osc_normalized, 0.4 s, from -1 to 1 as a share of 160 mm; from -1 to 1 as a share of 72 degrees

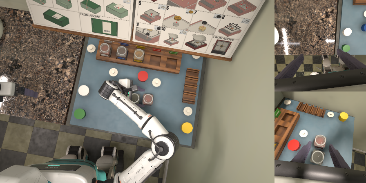R 454 -354 136, -1 -53 -85, -100 1 0, 68. L 440 175 279, 0 0 -100, 0 -100 0, 128. Base. Camera 332 -328 1158, 15 0 -99, 2 -100 1

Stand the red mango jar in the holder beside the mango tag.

[0.004, -0.113, -0.193, 0.000, 0.000, 0.000, -0.06, 0.000, 0.000, 0.000, 0.000, 0.000, 0.000, -1.00, 0.000, 0.000, 0.000]
